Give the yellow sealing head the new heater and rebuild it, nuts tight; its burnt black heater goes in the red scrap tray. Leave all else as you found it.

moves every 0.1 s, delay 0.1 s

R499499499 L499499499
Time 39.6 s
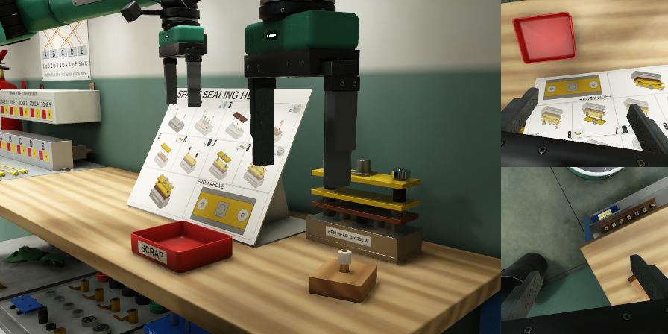C510 R509520360501600500455500590110e524476269 L470509476499600499456500590110e381467504

B502504501
B506515505
B511529509
B516542513
B520551515
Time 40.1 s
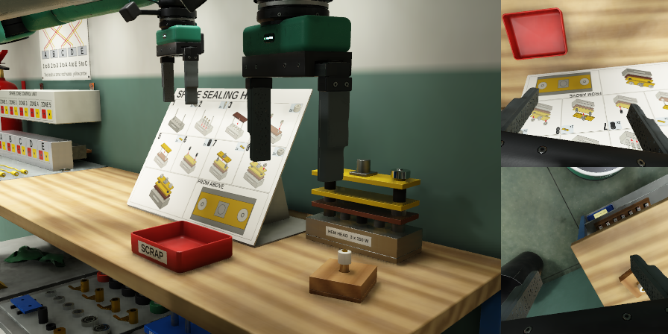C510 R508519369500600501454499589110e524476277 L467508485499600500455500589110e379467510

B521554516
B521552516
B518546514
B514535511
B508521507
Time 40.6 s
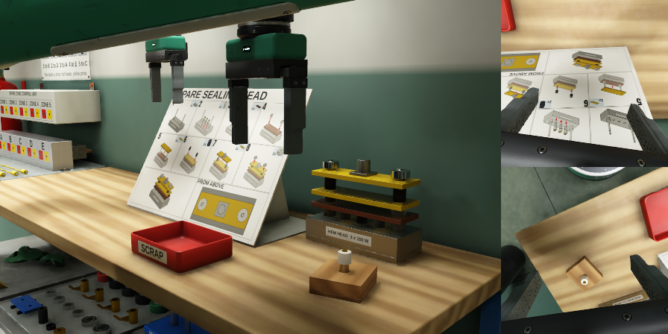C510 R503519406501600500449500586110e525476313 L456509520499600499450501586110e367467538

hold
hold
hold
hold
hold
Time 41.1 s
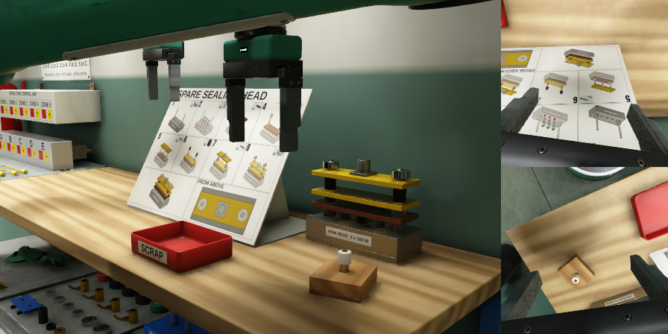C510 R503519409500600501448500586110e525476320 L454508522499600500449500586110e364467543

hold
hold
hold
hold
hold
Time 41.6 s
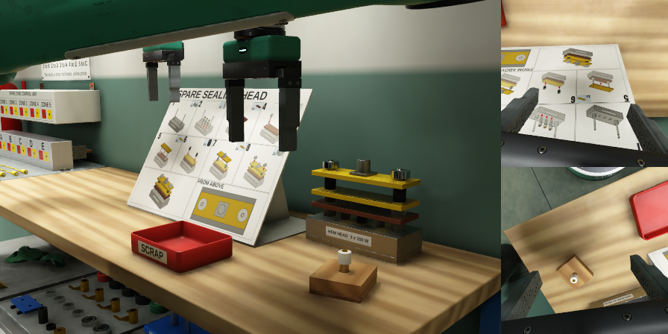C510 R503519410501600500448500586110e525476320 L454509523499600499449500586110e364467543

L491509511500500500481
L483520523500500500460
L476530534500500500460
L474533537499502499465
L477532532494510492500
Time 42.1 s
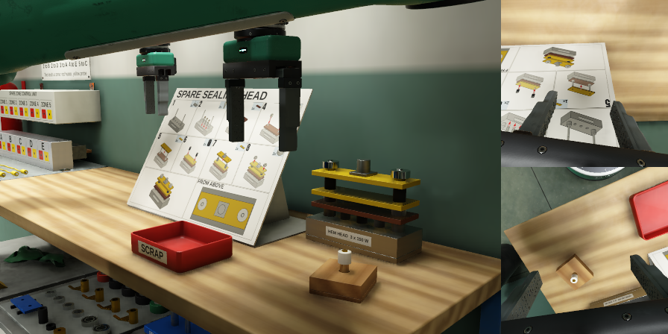C510 R503519410501600500448500586110e525476320 L446520536500600498450501586049e353475544

L483526524489519484500
L487520518485525479500
L490517514483527477500
L491517512483529475500
L490517511483529475500
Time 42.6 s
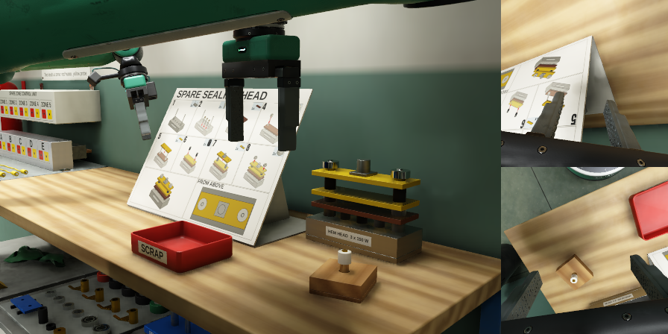C510 R503519410501600500448500586110e525476320 L440532546528590465497537593050e334487541

L489516511483529476500
L489516510482529476500e512508503
L489517508483529476500e523508508
L491517505485526478500e529510508
L495510502491516486500
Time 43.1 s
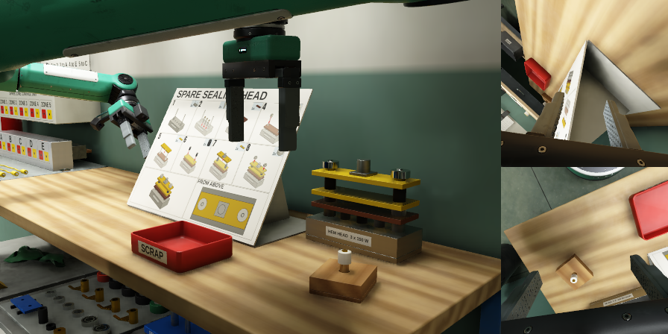C510 R503520410501600500448500586110e525476320 L435541552532561428554551567050e337490542

hold
L498498498500501499500
hold
hold
hold
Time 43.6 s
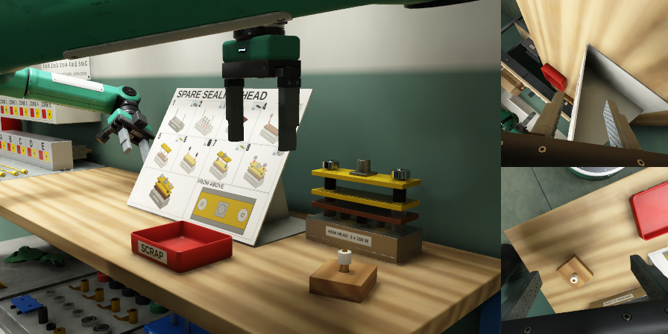C510 R502519410501600500448500586110e525476320 L434542552530554421564550559050e341493543

hold
L500498498
L500497497
hold
hold
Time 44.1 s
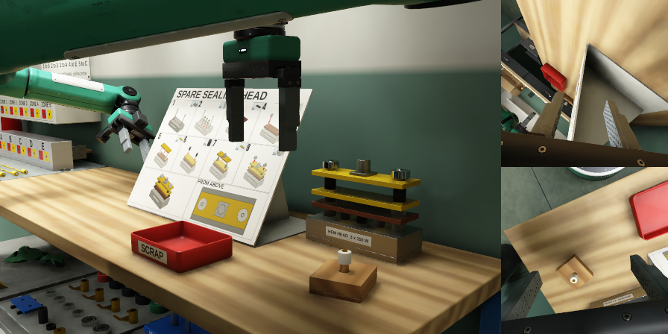C510 R503519410501600500448500586110e525476320 L434542552530554421564550559050e341493543

hold
L506503485500501500489
L511507472500501500483
L513510469
L510511473500500500497
L509513476
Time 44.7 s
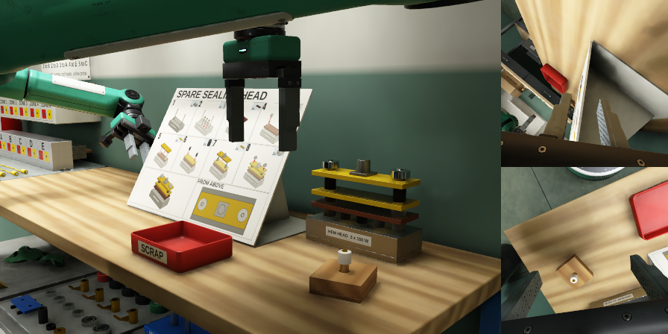C510 R503519410501600500448500586110e525476320 L438545543529554421564550558033e341493543

L508512479
L504507486
hold
hold
L500498499500500500470
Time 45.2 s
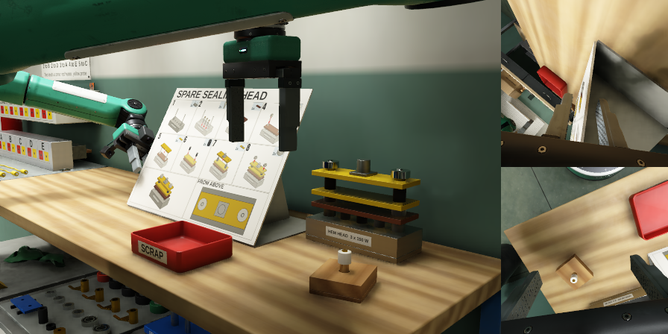C510 R503519410501600500448500586110e525476320 L441550535529554421564550558030e341495543

hold
L500499499
hold
hold
hold
L494498504
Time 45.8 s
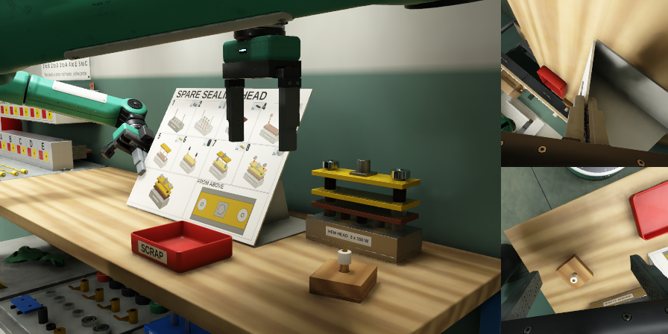C510 R503519410501600500448500586110e525476320 L441550535529554421564550558003e341495543

L489498510e499498500
L484497515e496497499
L481497518e495497499
L479498519
L479498519
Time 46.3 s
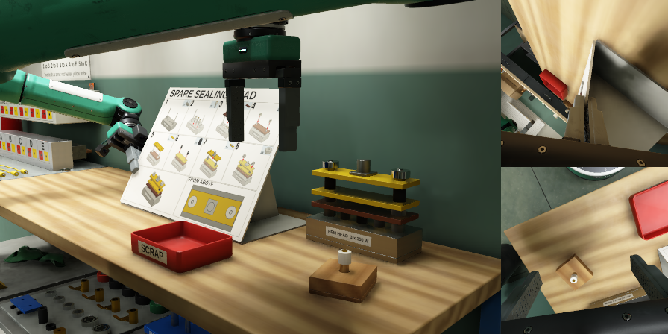C510 R503520410501600500448500586110e525476320 L434550542529554421564550558003e338494543

L480498519
L481499518
L485499514
L488500510
L493499505
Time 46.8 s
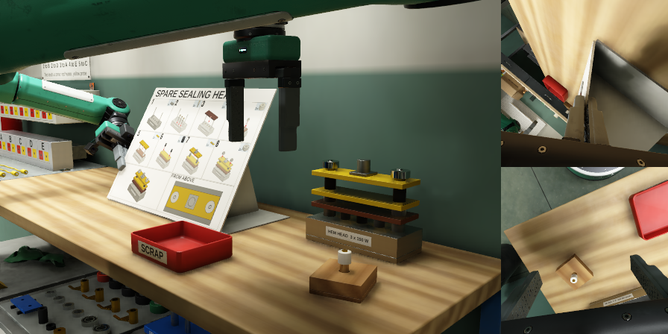C510 R503519410501600500448500586110e525476320 L425550551529554421564550558003e336494542

hold
hold
hold
R475500495501503512500
R450499492501505523496
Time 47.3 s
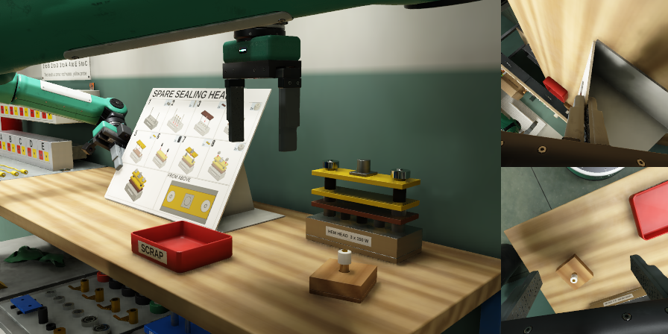C510 R502519410499600500449499586110e525476320 L423550553529554421564550558003e335494542

R439494490500507529500e501515493
R437487490499509532497e500514491 L500499499500500500533
R432476490496513537500e499513492
R429466490493516542497e499518490 L499497501
R435453493490518544500e499518489 L495489513
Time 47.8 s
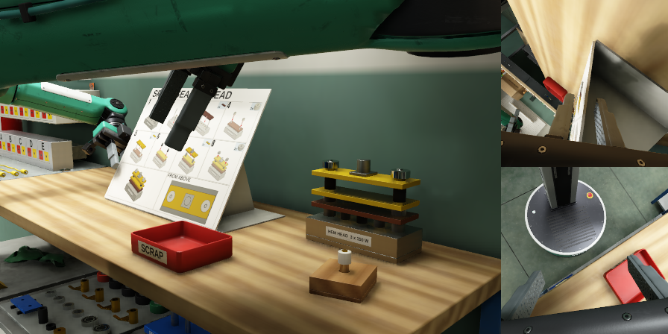C510 R469513406445584504472478593100e525483316 L423550553529554421564550558035e335494542

R444445497488519544500e498516490 L490480525e508496502
R457440502484519544500e498514491 L485474531501500500500e508497503
R468437507482519544495e498515492 L480470528503501501503e502495501
R482436512479518542500e498513492 L472466506509504501500e479492494
R494438515477517541497e499512493 L468466481514506502504e458492486
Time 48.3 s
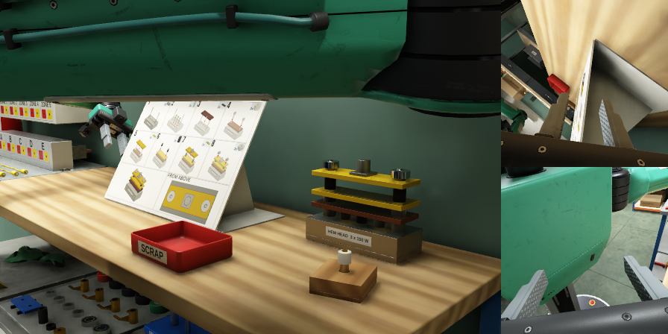C510 R445484407405525517518500598095e524490311 L416539566528556422565548559039e337492542

R505442519476517541500e498512493 L480468461518507502500e458494484
R516448523474516540500e498513493 L501473452518507503504
R527455528473514540500e499510494 L526482449516507503500
R535462531472513541495 L542490449513506502503
R539471531471511540500 L548494450511505501500e526491510
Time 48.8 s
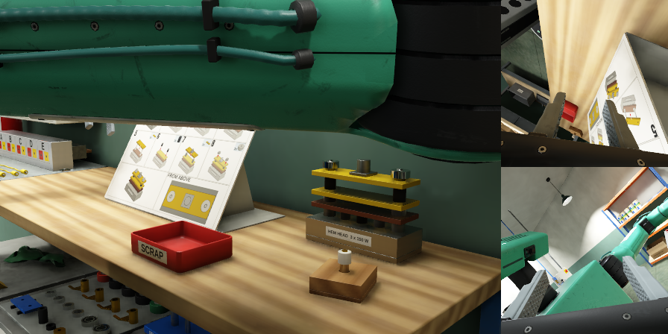C510 R452457419416471545522558578087e523495308 L415526545517579440570533563050e321490537

R542480530470510539500 L547493449511505501504
R544489529470508539500 L547492448512505501500
R545498529470507540495 L548493448512505502504
R545506527470505540500 L549493450512505501500
R542514525470504540500 L549494451511505501500e560483510
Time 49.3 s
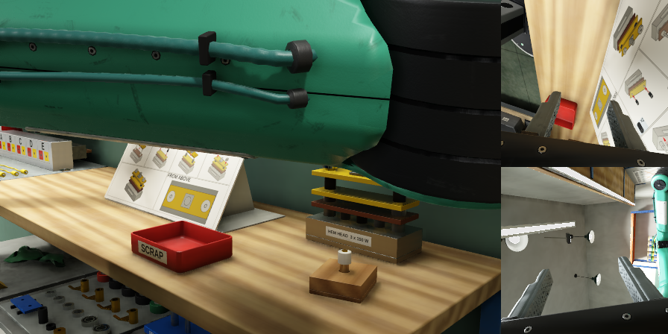C510 R474450435452456576475590536082e522499307 L440523519509590458575521562058e339485543

R538521523470503540500 L549494451511504501500e566480506
R533529521469501539492 L550494452510504501500e570479501
R530544520465502534500e501480495 L551494452509504501500e575480495
R529558518461503527494e501464494 L552495453507503501503e575482489
R530566513458505523500e501466499 L552496454507503500500e574484483
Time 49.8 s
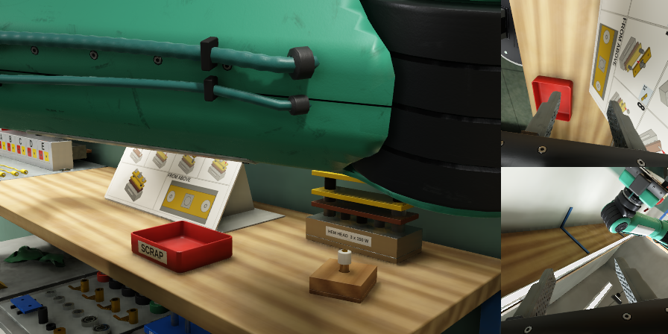C510 R493467447479485597421561492068e522500306 L466521493504597475579512560060e374475544

R532568508457508521494e503475507 L552496455507503500500e572484477
R536567501457512521500e504480513 L553496455507503500500e572485470
R539562495457516520500e505479517 L554496456507502501500e569486464
R541555488458520519500e505477521 L556497460507502501500e567489458
R541548482460523517500e504477523 L558499468507503500500e562494455
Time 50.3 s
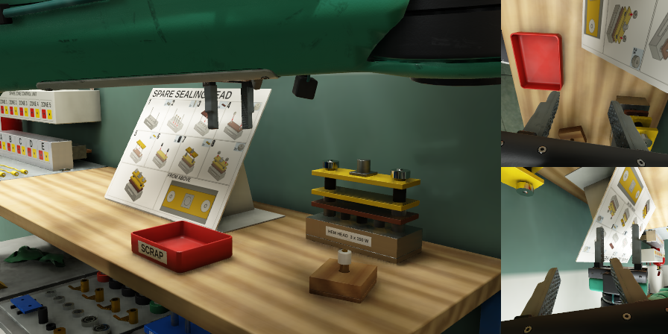C510 R515504448492557581401506486062e524484311 L497519467501599489582506556061e418465525

R540540477461526515500e504476525 L558501481507503500500e554500456
R538533473462528514497e503475529 L556503493506502500500e545504459
R535525469463531512500e502474531 L552505507504501500500e536508464
R532517467464532510500e501476533 L548506516503501500500e530511467
R531507471466533507500e500478539 L540506521503501499500
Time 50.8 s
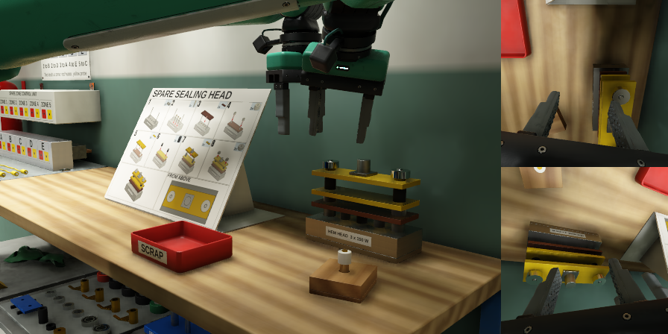C510 R534520435500593536408487536059e525474321 L524521463500600497584502554061e438465508

R531500481470531505500e499481544 L531506521503501499500
R536494511482526502500e498487554 L517503515
R541494539494520500500e497497563 L505501508
R537503545498515499500
R526512534498511500500
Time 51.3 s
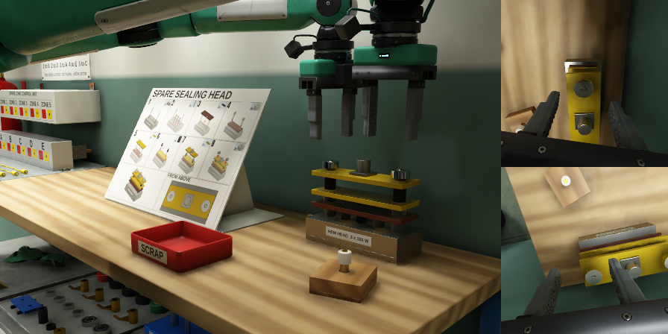C510 R555520440500600501438499578059e524466351 L535523469500600500585500553061e446469498

R514511518
R504504506
hold
R498500500
R499500501500500499500
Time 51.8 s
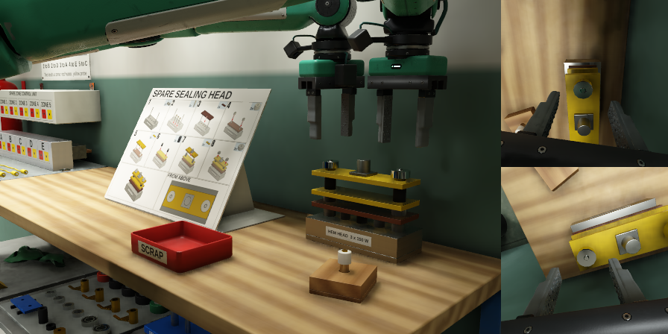C510 R559523444499600500441500581059e523468358 L535523469500600500585500553061e446469498

hold
L498500501
L498500502
hold
hold
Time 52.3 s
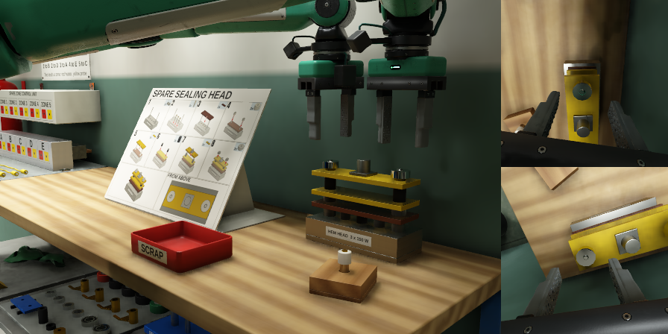C510 R559524444500600500441500581059e523468358 L535524469500600500585500553061e445469499

hold
R499507500500510500495 L498507498500509500493
R499516501500521500489 L498516496500517500487
R499525501500525500500 L499524497500521500500
R499527501500525500494e501510505 L499526499500521500494
R498522500500525500500 L498523499500521500500
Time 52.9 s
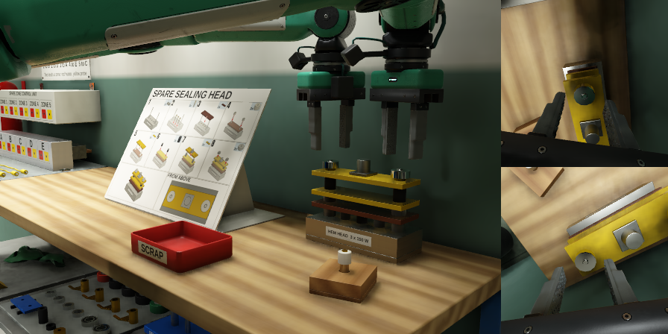C510 R559530445500600500462500592048e524471358 L535530468500600500594500535048e446473499

R498513500500524499460 L498515499500520500460
R498506500500515499460 L498507499500513500460
R499503499500506500490 L498503499500505500490
R499503499500501501490 L498503499500501500490
R499503499500496500490 L498503500500496500490
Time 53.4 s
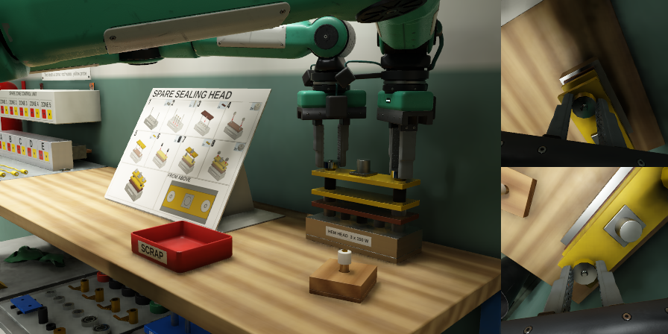C510 R559536445500600500493500600028e524473358 L535536468500600500600500509028e446477500

R499503499500477500500 L498503500500477500500e502499497
R498503499500455500500 L498503500500455500500
R499502499500444501500e500507503 L498502500500444500500e502498496
R499502499500441501500 L498502500499441500500
R499502499500441500500 L498502500499441499500e502496497
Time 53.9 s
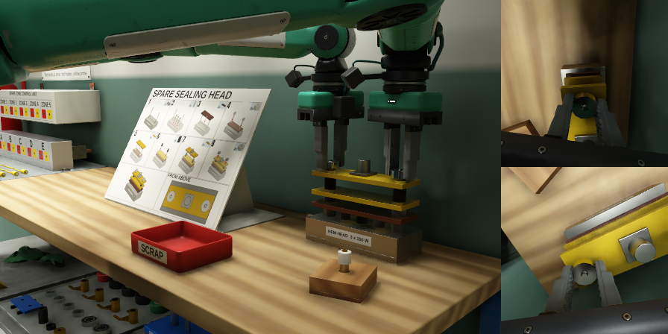C510 R559536445500600501445500583027e524474358 L535536468500600500582500557027e446476499

R499502499500441500500 L498502500499442499500
R499502499500441500500e500505502 L498502500500442500500
R499502499500441500500 L498502500500441500500
R499502499500441500500 L498502500500441500500e502496495
R499502499500442500500 L498502500500441499500
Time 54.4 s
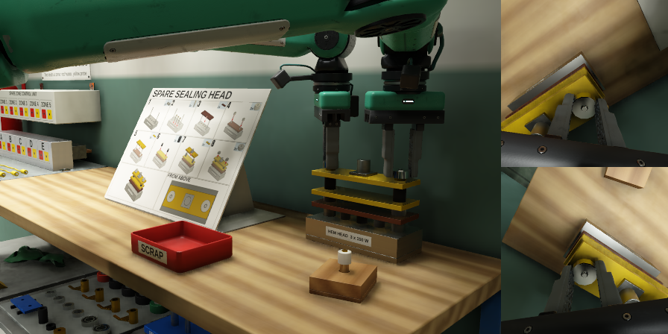C510 R559536445500600500400500493027e525476358 L535536468500600500492500600027e447473498

R499502499500441500500e500506502 L498502500500441499500
R499502499500441501500 L498502500499441499500
R499502499500441501500e500506503 L498502500499441499500e502496496
R499502499500448501511 L498501501499448500511
R499502499500487500500 L498501501500487500500
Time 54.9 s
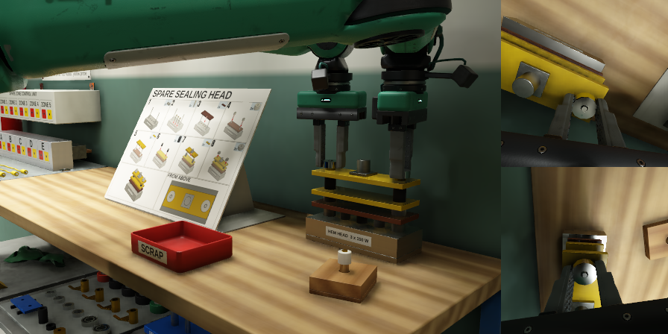C510 R559536445500600500455500411027e525478358 L535536468500600500410500543027e447470497

R499501499500529500500e499500503 L499500500500529500500e501507501
R498498500500552500500 L498499499500552500500
R498497500500557500500 L498498499500557500500e502507500
R498499500500558500500 L498499500500558500500
R499499499500558500500e499496504 L499499500501558500500
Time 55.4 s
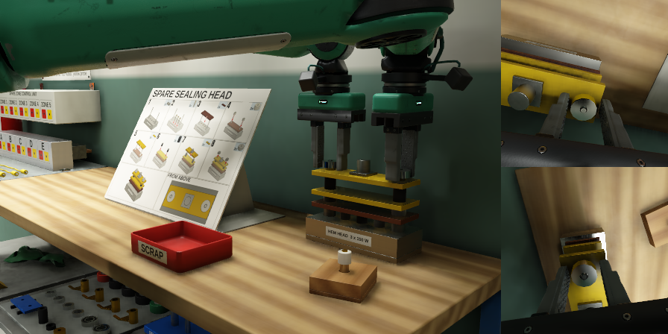C510 R559537445500600500417500445038e525478358 L535537468500600500443500582038e446472498

R499499499499558500500 L499500500501558501500
R499498500499557500500 L499499500501557501500e502507498
R498499500500557500500 L498499500500557501500
R499499500500558499500e499497504 L498498500500558500500e503506499
R499499500500558499500 L499499500500557500500
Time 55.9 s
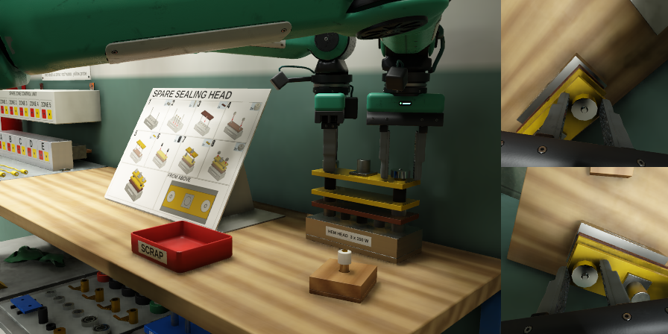C510 R559537445500600500406499535038e525476358 L535537468500600500533500594038e446474499

R499499500499558500500e498496506 L499499500501558500500e502506498
R499499500500557500500 L498500500501557500500
R499498500500550500462 L498499500501550500462
R498499500500511500500e499501504 L498499500500511500500e504503497
R498499500500469500500 L499499499500469500500
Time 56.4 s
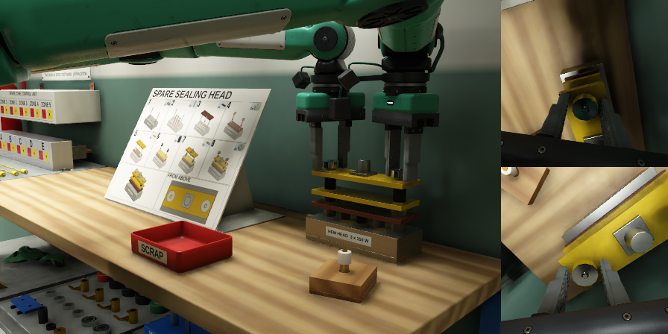C510 R559537445500600500480500598038e524474358 L535537468500600500597500523031e446477500

R498499499500447500500 L498499499500447500500e502497495
R498499499500442500500 L498499499499442499500
R498499499500441500500e500506503 L498499499499442499500e502497497
R498499499500442501500 L499499500500442499500
R498499499500442501500e500506503 L499499500500442499500e502496495
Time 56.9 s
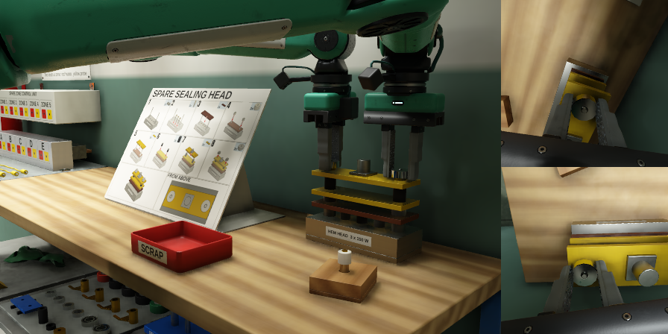C510 R559537445500600500415500553029e525476358 L535537468500600500551500586028e446475499

R498499499500443501500 L499499500500443499500
R499499499500442501500e500506503 L499499500500442499500e502496495
R499499499500442501500 L499499500500442499500
R499499498500442501500e500505503 L499499500500442499500
R499499498500443501500 L498499501500443499500
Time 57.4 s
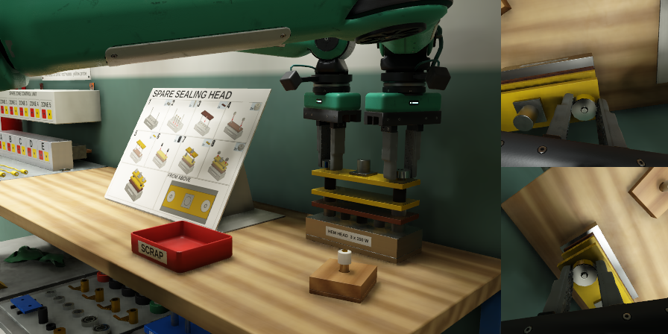C510 R559537445500600500417500444029e525478358 L535537468500600500442500581028e447471498

R499499499500442501500e500505503 L498499501499442499500e503495495
R499499499500450500510 L498499501499450499510
R499499499500489500500 L498499501500489500500
R500499499500531500500e499498503 L498499501500531500500
R499499499499554500500 L499499499500553500500
